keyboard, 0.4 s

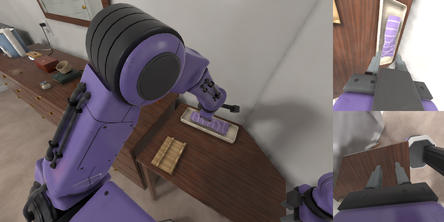R 386 539 77, 0 100 0, -55 0 -84, 38. L 199 464 439, 26 87 42, 45 -50 74, 43. Base. Camera 630, 0 71 71, 100 0 0

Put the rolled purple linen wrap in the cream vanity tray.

esc
